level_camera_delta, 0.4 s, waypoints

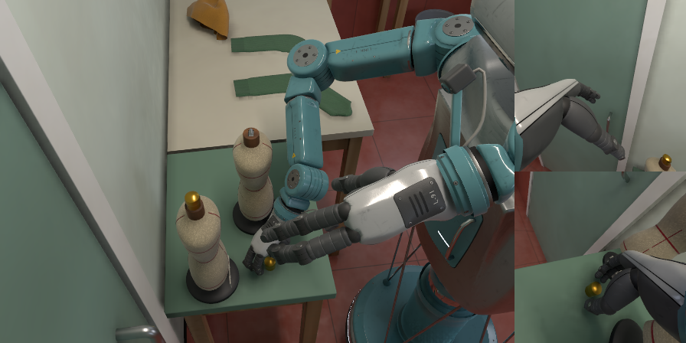R -8 942 492, 0 100 0, -83 0 -55, 47, tips 15 16 124, 24 78 126, 7 78 125. L 40 409 271, -64 67 38, 65 21 73, 96, tips 15 12 123, 21 -106 124, 4 -106 125. Base. Camera 967, -3 78 62, 100 4 0

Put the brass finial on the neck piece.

R500503500500500500497t500503500i500497500m500497500 L500500500 B500500500
